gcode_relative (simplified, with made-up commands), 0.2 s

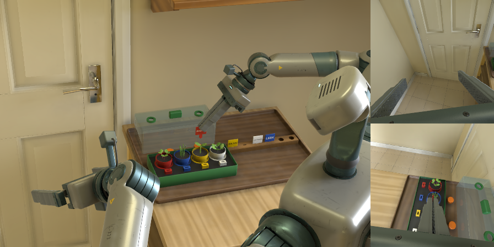R 608 -345 172, 38 53 -76, 81 -59 0, 2. L 483 344 442, 82 -18 -54, -25 -97 -6, 128. Base. Camera -250 1006 1248, 47 -69 -56, -81 -59 5

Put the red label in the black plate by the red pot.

T1 G91 G1 X14.6 Y45.6 Z-2.5 A0.0 B0.0 C0.0 S2.9
